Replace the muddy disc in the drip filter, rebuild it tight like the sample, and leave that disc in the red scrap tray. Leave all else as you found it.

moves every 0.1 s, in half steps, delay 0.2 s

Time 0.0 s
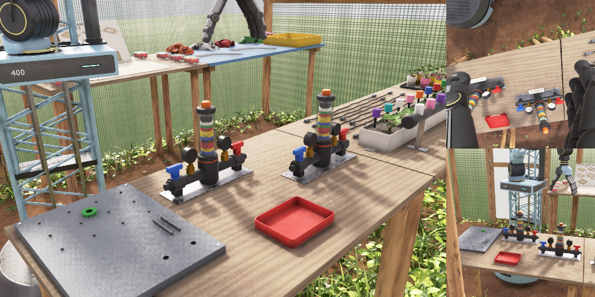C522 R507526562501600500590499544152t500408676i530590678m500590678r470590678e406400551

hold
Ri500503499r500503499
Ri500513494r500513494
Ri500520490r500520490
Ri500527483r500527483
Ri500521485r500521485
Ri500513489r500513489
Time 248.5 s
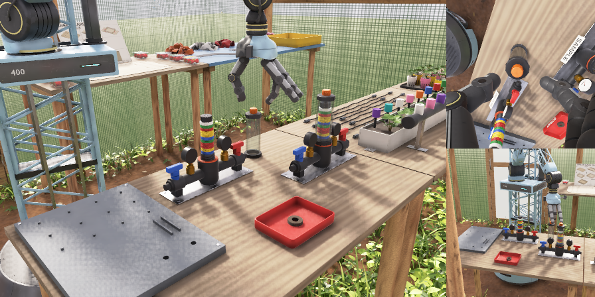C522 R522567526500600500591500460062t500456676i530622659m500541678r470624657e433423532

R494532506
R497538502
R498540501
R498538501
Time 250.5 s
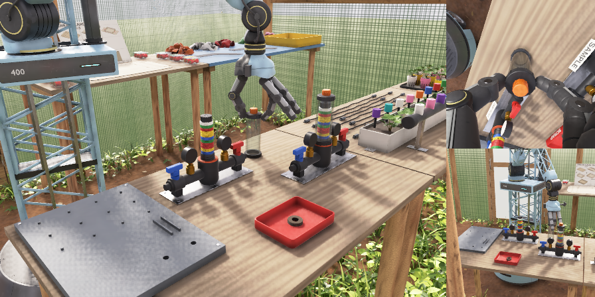C522 R521580527500600500592500460044t500465676i530624657m500532678r470624657e439429531

Rt500518495i500492506m500473491r500492506
R500486500i500492506r500492506
R499472498i500492505r500492505
R496456498500494500500i500492505r500492505
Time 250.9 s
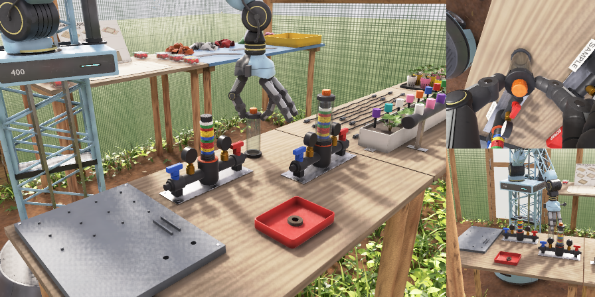C522 R521580527500600500592500460041t500466676i530615665m500530678r470614665e439429531

R495448496500486500500i500492505r500492505
R492442488500466500500i500492505r500492505
R486442483500444500500i500492504r500492505
R481446474500428500500i500491504r500494503
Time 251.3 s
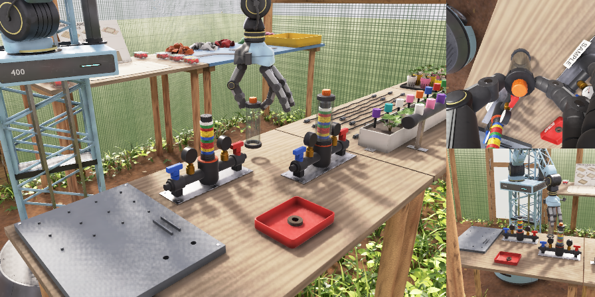C522 R520570527500600500595500468041t500466676i530605671m500530678r470605671e434424531

R477448472501418502500
R477450469501416502500
R476454468501416502500r500497501
R474458467501416502500
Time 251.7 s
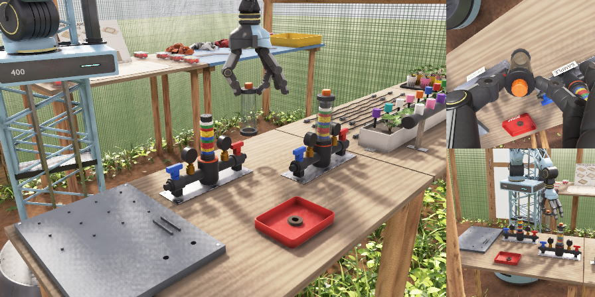C522 R516558521500600500597500524041t500466676i530596675m500530678r470597675e425419523

R473458465501416502500
R473460465500418500500
R473462465502418499500
R473462465501418502500
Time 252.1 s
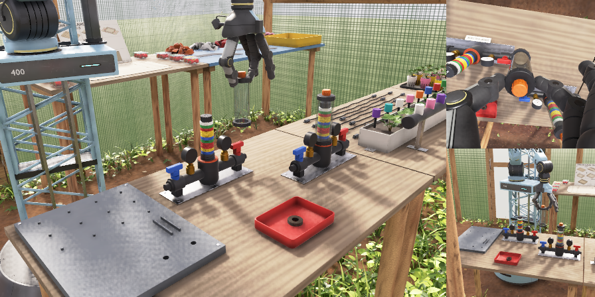C522 R510549514500600500563500578041t500466676i530595676m500530678r470595676e415415514

R473462463501418502500
R475462466501420502500
R473462465500422500500e454500459
R473464465500422500500
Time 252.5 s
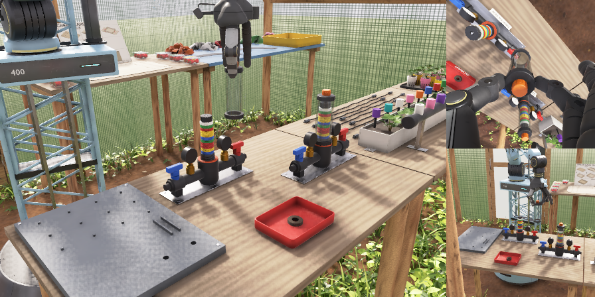C522 R504540506500600500505500600041t500466676i530595676m500530678r470595676e405413505

R471466464501420502500
R474468464501420502500
R472472461500422500500
R467480457500422500500
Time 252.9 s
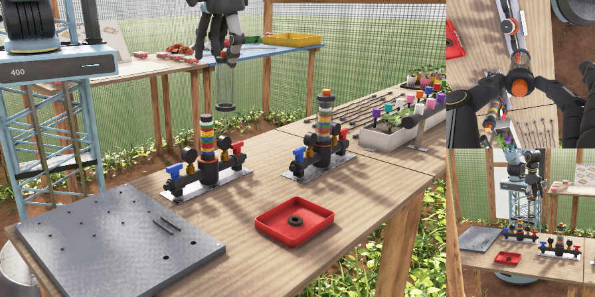C522 R498532498500600500447500585041t500466676i530595676m500530678r470595676e395413497

R463488455501424502500
R464496452501428502500
R467504457500446500500
R473510465500466500500
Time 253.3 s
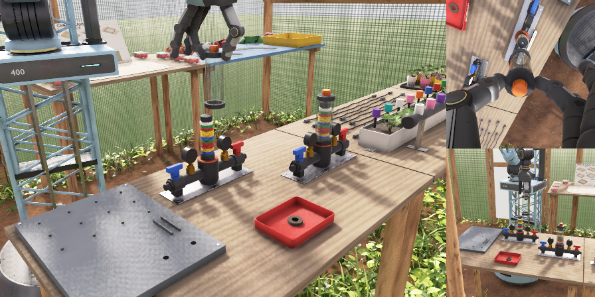C522 R492529490500600500412500548041t500466676i530595676m500530678r470595676e385415488

R484508479500484500500
hold
hold
hold
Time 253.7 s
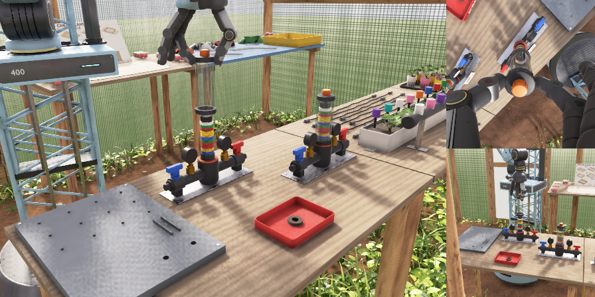C522 R486530482500600500402500520041t500466676i530595676m500530678r470595676e379418482

hold
R499510498
R498520497
R499528498
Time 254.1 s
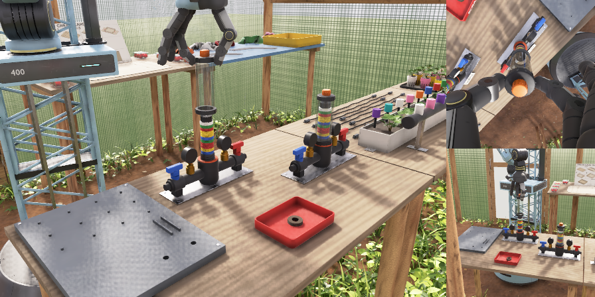C522 R487530482500600500402500520041t500466676i530595676m500530678r470595676e379418482

R499530498
R500532500
R500536500
R498552501
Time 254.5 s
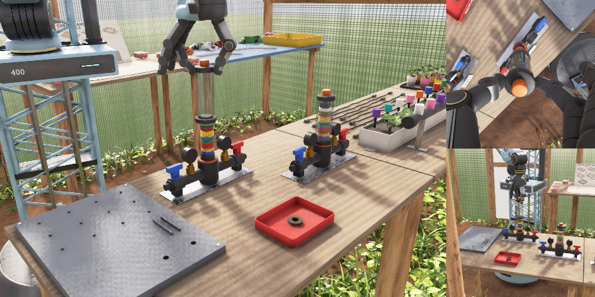C522 R486536482500600500402500520041t500466676i530595676m500530678r470595676e380420480

R498566501
R500568500
R500562500
R500546500
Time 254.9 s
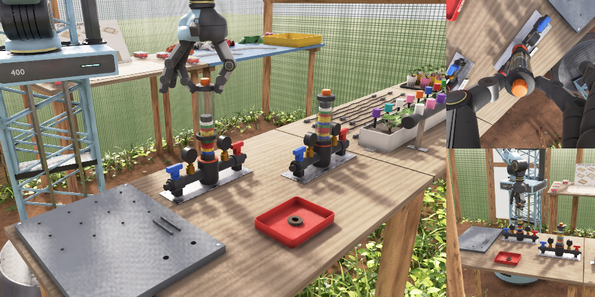C522 R486549482500600500402500520041t500466676i530595676m500530678r470595676e384424477

R498530501
R498518501
R498514501t500519494
R499508498
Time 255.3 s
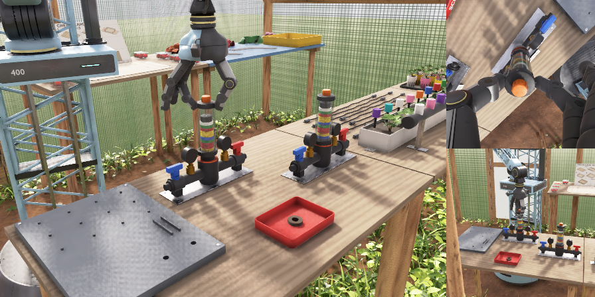C522 R486559482500600500402500520041t500466676i530595676m500530678r470595676e387429474

hold
hold
R500504500501526502500
R500504500501554502500
R500504500500574500500e514480525
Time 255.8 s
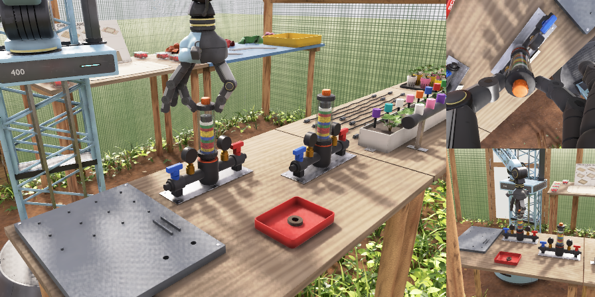C522 R486560482500600500402500520041t500466675i530595676m500530678r470595676e388429474

R498504501500588500500
R499504498500594500500
R500504500498594501500
R499504498498594501500
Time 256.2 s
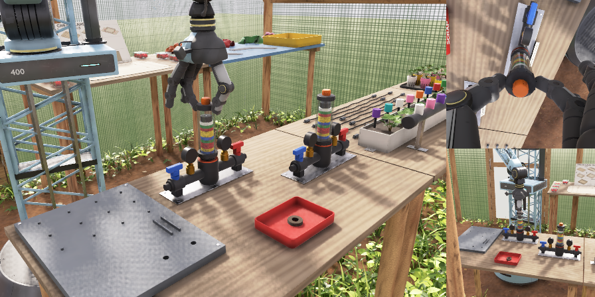C522 R486560482500600500425500566041t500467675i530595676m500531678r470595676e391425480

R499504498500596500500
R499504498500598500500
R499504498498600501500
R499504498498600501500
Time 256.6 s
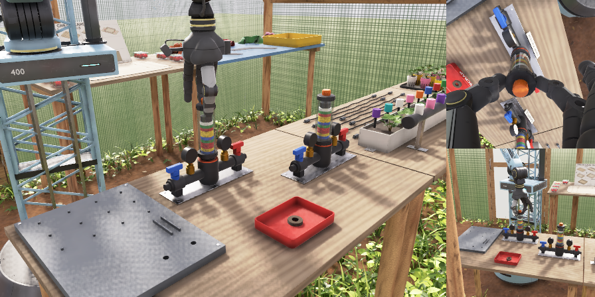C522 R486560482500600500487500599041t500467675i530595676m500531678r470595676e395419489

R499504498500598500500
R499504498500598500500
R499504498498598501500
R499504498498598501500
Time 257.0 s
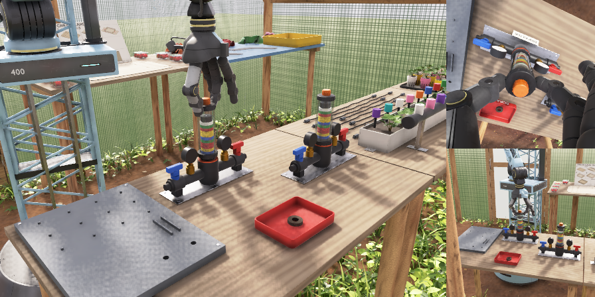C522 R486560482500600500550500587041t500467675i530595676m500531678r470595676e400415498

R499504498498598501500
R499504498500598500500
R499504498500600500500
R499504498499600503500
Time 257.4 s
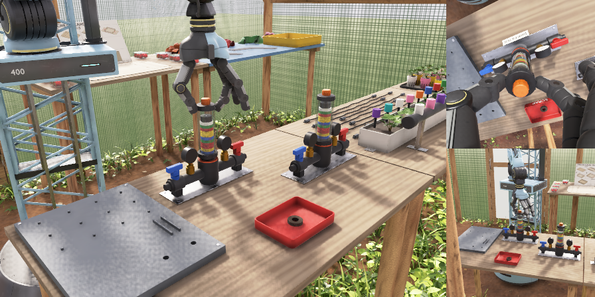C522 R486560482500600500595500531041t500467675i530595676m500531678r470595676e405412507

R499504498499598503500
R499504498498598501500
R497504499500598500500
R497504499500598500500
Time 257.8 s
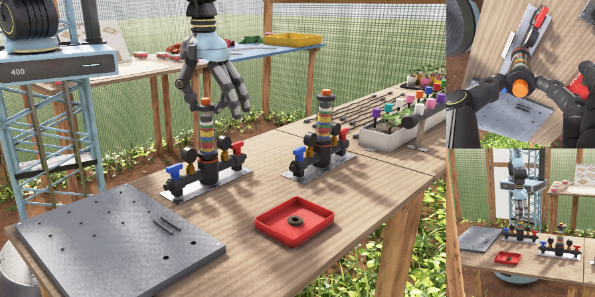C522 R487560482500600500587500450041t500467675i530595676m500531678r470595676e410411515

R497504499501598502500
R497502499499598503500
R497504499498598501500
R497504499500600500500
